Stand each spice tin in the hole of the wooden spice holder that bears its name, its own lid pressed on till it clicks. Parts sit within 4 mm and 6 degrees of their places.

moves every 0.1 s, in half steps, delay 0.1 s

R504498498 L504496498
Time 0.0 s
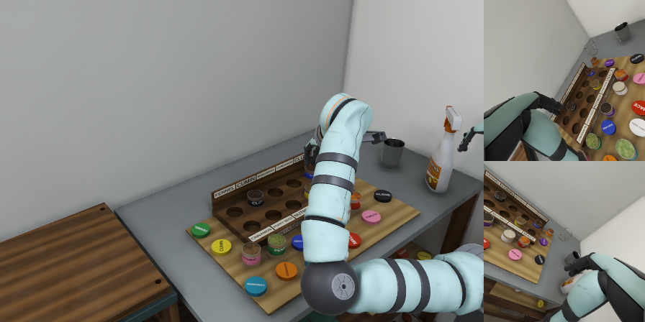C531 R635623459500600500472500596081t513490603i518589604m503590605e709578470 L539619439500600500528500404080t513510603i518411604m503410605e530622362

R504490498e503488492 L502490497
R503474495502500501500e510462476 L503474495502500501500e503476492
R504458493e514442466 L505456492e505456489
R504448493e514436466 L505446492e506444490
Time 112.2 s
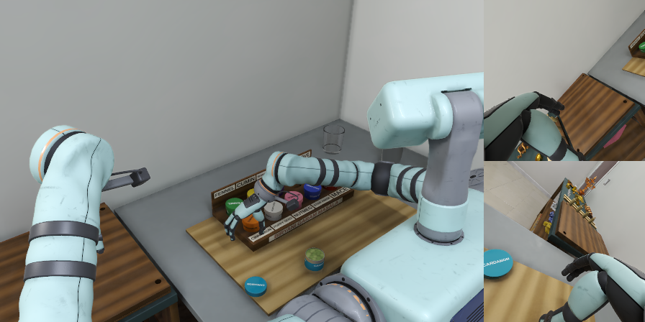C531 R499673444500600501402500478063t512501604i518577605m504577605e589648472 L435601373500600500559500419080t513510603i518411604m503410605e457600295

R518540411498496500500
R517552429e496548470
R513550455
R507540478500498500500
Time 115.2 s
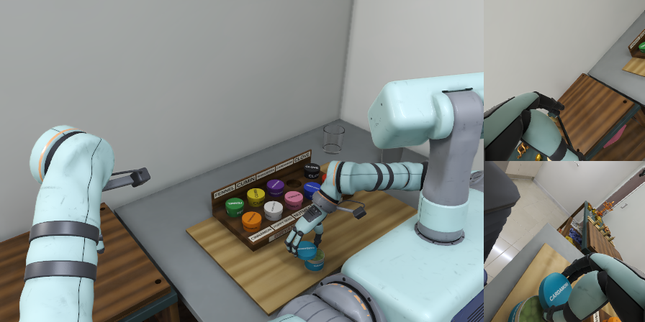C531 R537676441499600500410499457047t512509605i517569605m503568605e626647476 L435601373500600500559500419080t513510603i518411604m503410605e457600295

R522504508500498500500
hold
hold
hold
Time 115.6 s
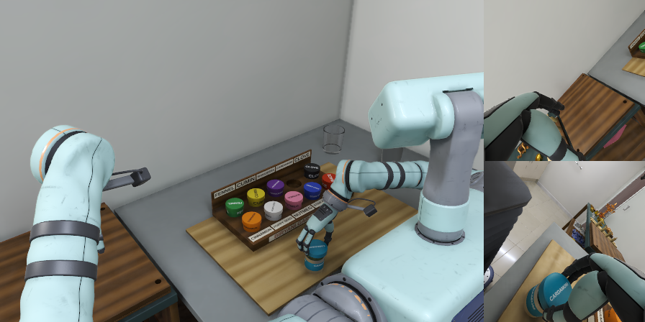C531 R541677442499600500411499455047t512509605i517569605m503568605e630647475 L435601373500600500559500419080t513510603i518411604m503410605e457600295

hold
R502506500500500498500
R500516500
R500520498
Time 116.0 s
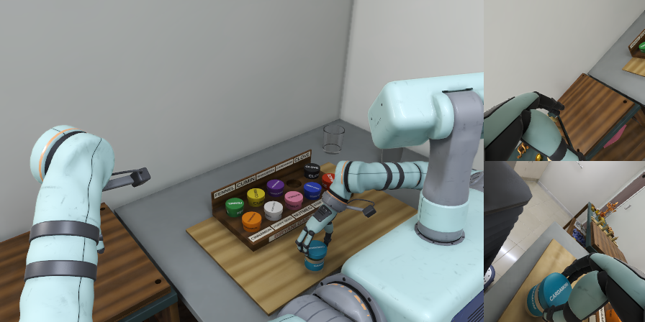C531 R541678442501600500410500455047t512509605i517569605m503568605e629647475 L435601373500600500559500419080t513510603i518411604m503410605e457600295

R502520498
R502520500
R502520500
R504520498
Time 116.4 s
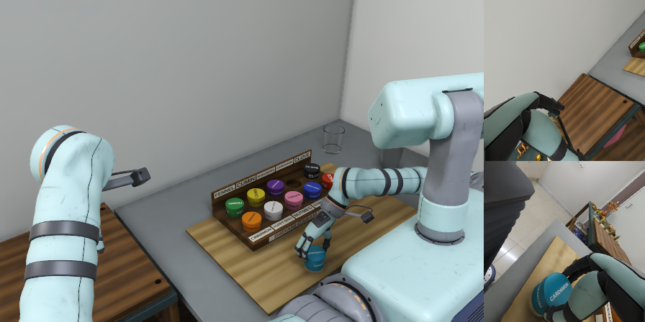C531 R541682442500600500410500455047t512509605i517568605m503568605e630650473 L435601373500600500559500419080t513510603i518411604m503410605e457600295

R504524500
hold
hold
hold
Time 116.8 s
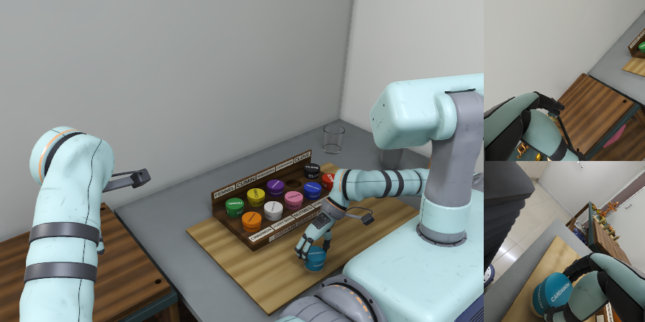C531 R541683442500600500410500455047t512508604i517568605m503567605e630651473 L435601373500600500559500419080t513510603i518411604m503410605e457599295

R504498502e498504500
R504472506500504498500e495488508
R502442526500506500500
R501420548500508500500
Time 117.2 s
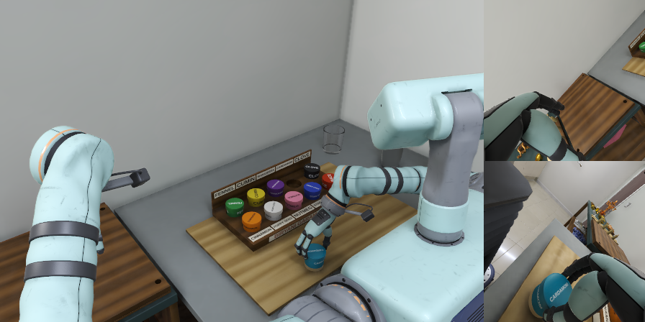C531 R540679443500600500410500457047t512509604i517568605m503568605e630650474 L435602374500600500559500419080t513510603i518411604m503410605e457600295

R501426568500508500500
R500444586502508500500
R499464600502510500500
R499480606500510500500
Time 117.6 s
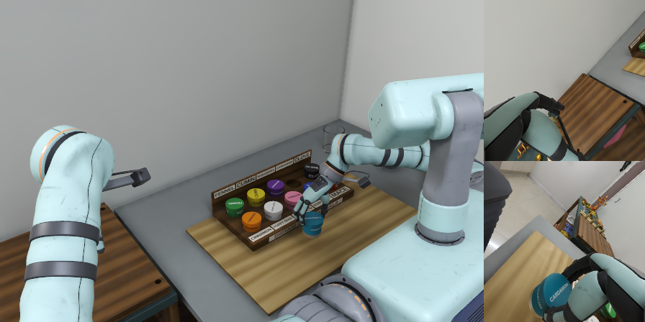C531 R540665460500600500407501463047t512509604i517568605m503568605e631638478 L435601373500600500559500419080t513510603i518411604m503410605e457600295

R499490608500510500500e494498502
R499496608502508500500
R499498608502508500500
R497498606502510500500
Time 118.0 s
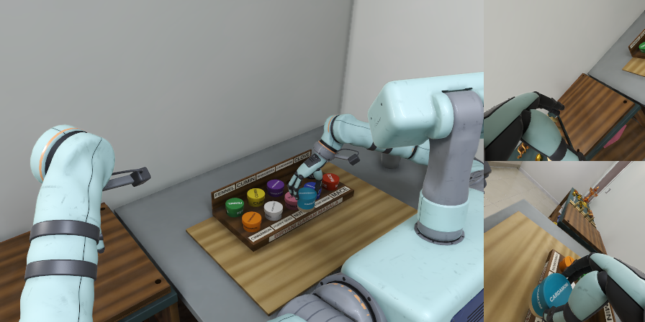C531 R539664487500600499405500470047t512509604i517568605m503568605e629635479 L435601374500600500559500419080t513510603i518411604m503410605e457600295

R497498606502510500500
R499498606502510500500
R499500608502510500500
R497502606502510500500
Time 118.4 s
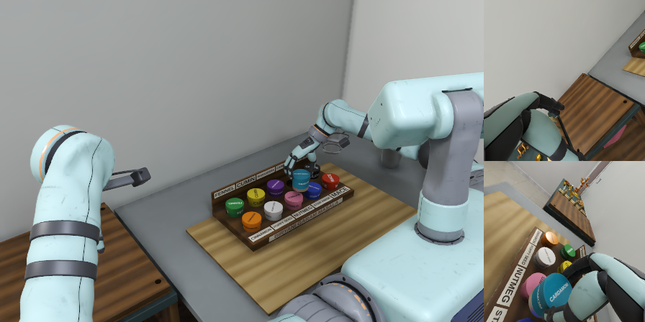C531 R538664512500600499403500477047t512509604i517568605m503568605e620633481 L435601374500600500559500419080t513510603i518411604m503410605e457600295

R498520594504508500500
R499538578504508498500
R499544548502508498500
R501540518
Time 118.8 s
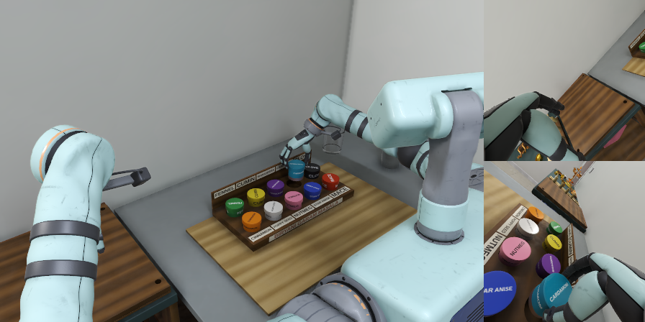C531 R538669528500600499402500482047t512509604i517568605m503568605e610633482 L435601374500600500559500419080t513510603i518411604m503410605e457600295

R502524504
hold
hold
R502498496502502500500
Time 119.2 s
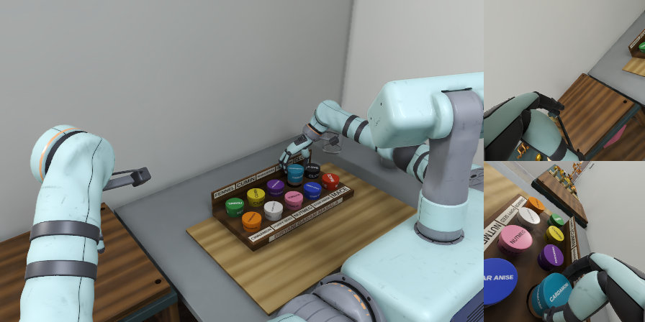C531 R538674530501600500401500483047t512509604i517568605m503568605e607634481 L435601373500600500559500419080t513510603i518411604m503410605e457600295

hold
hold
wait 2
R498498498
R496500498500498502500
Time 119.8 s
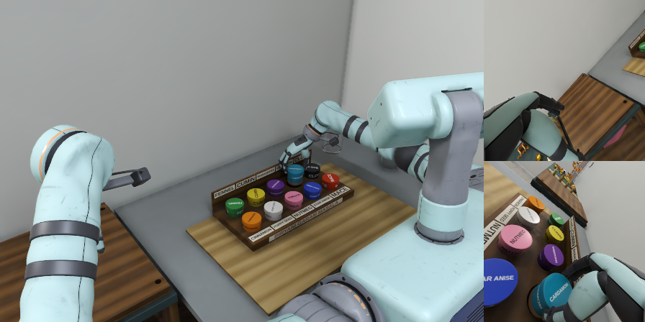C531 R538674529501600500401501484047t512509604i517568605m503568605e608635481 L435601374500600500559500419080t513510603i518411604m503410605e457600295

R498504498
R502508498500500500500
R502512498
R502512498
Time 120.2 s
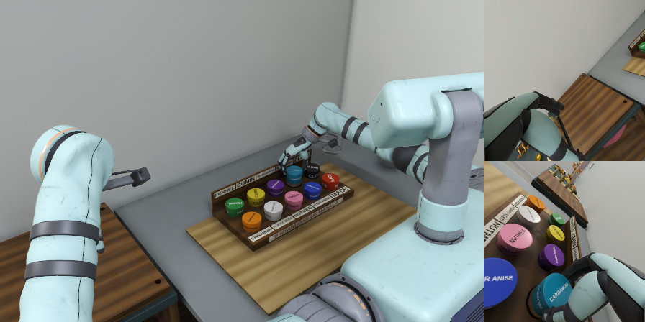C531 R537676529500600500401500483047t512509604i517568605m503568605e606636481 L435601374500600500559500419080t513510603i518411604m503410605e457600295

R502506498
R502500498
hold
hold
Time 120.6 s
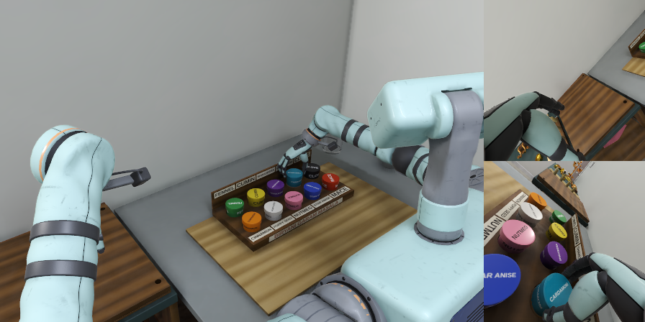C531 R537678529500600500401500483047t512509604i517568605m503568605e606636480 L435601374500600500559500419080t513510603i518411604m503410605e457600295

hold
hold
hold
R500496496
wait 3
R502508498
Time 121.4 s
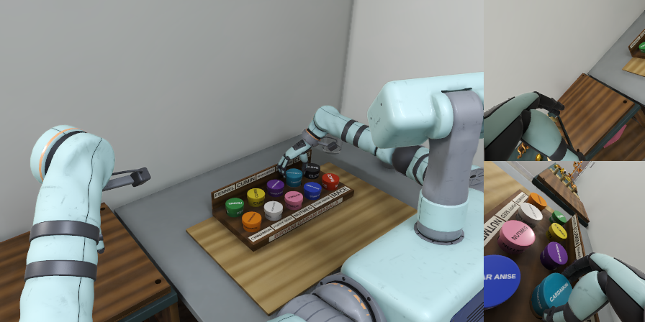C531 R537678529500600500401500483047t512509604i517568605m503568605e606636480 L435601374500600500559500419080t513510603i518411604m503410605e457600295

R502516498t503528495i500482497m501491498
R502512498t501510499i500494499m500497499
Rt500499500i500501500m500501500
Rt500499500i500501500m500501500
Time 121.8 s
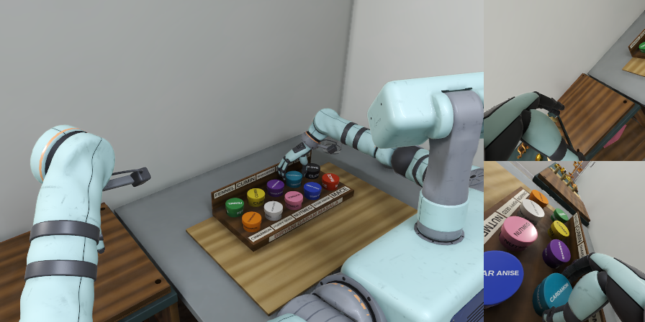C531 R537681529500600500401500484049t511507604i517569605m503568605e606638480 L435601373500600500559500419080t513510603i518411604m503410605e457600295

R502498498t500499500i500502500m500502500
R502496498t500499500i500502500m500503500
R504492498t501495500i500506500m500506500
R504476496t501493500i500508500m500507500
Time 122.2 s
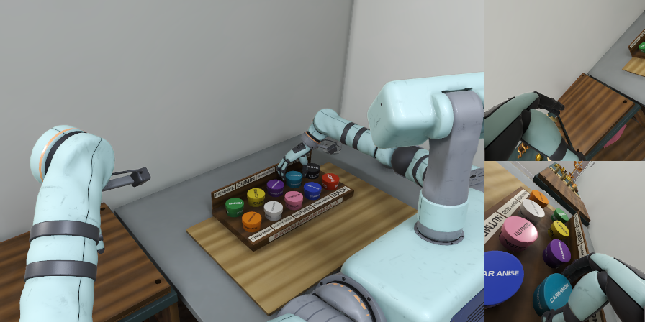C531 R537681529500600500401500483054t511505604i517571605m503571605e606638480 L435601374500600500559500419080t513510603i518411604m503410605e457600295

R507458492t501496500i500505500
R513434479t501499500
R523416463t501501500
R534418446m501500500
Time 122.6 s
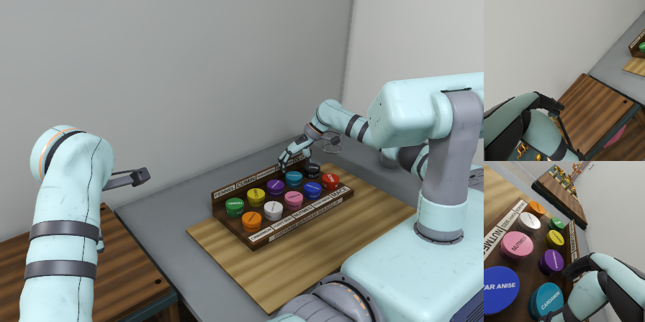C531 R538670526500600501401500484064t512500604i517577605m503577605e610635481 L435601374500600500559500419080t513510603i518411604m503410605e457600295

R541428433t500501500
R545442423t500501500
R548456417
R550470415
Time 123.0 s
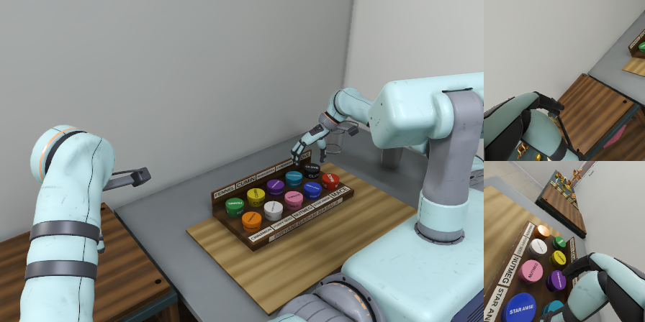C531 R548655509500600501401500484063t513501604i517577605m504577605e632629480 L435601373500600500559500419080t513510603i518411604m503410605e457600295

R548482419
R536496436
R523506457
R511506481
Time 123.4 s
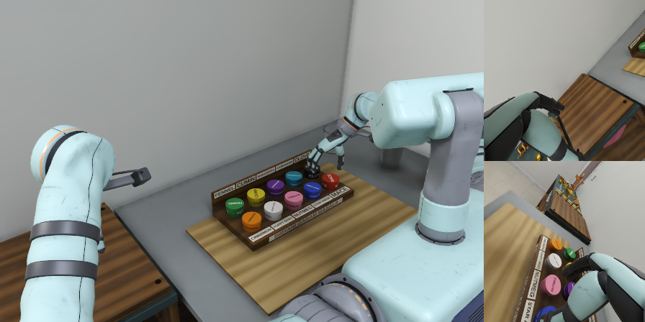C531 R556654495500600501401500484063t513501604i517577605m504577605e645627476 L435601373500600500559500419080t513510603i518411604m503410605e457600295

R504502494
R502498498
hold
hold
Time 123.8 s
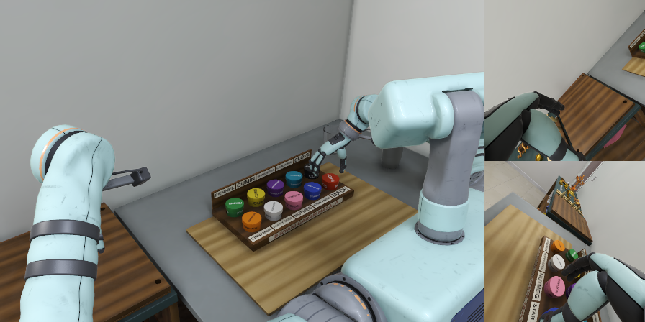C531 R557654494500600500401500484063t513501604i517577605m504577605e645627476 L435601374500600500559500419080t513510603i518411604m503410605e457600295

hold
hold
hold
hold
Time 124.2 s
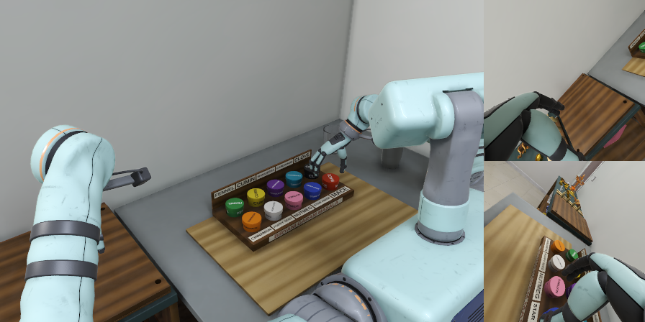C531 R557654494500600500401500484063t513501604i517577605m504577605e645627475 L435601374500600500559500419080t513510603i518411604m503410605e457600295

hold
hold
hold
hold
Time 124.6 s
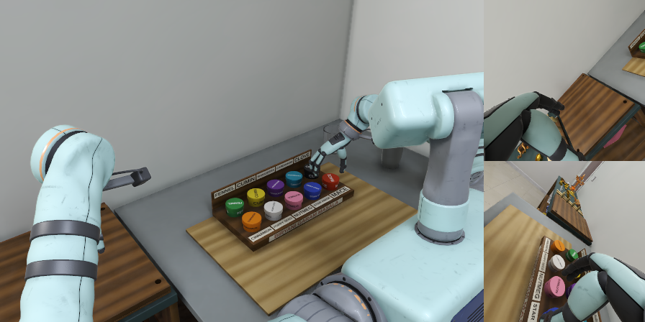C531 R557654494500600500401500484063t513501604i517577605m504577605e645627476 L435601374500600500559500419080t513510603i518411604m503410605e457600295

done
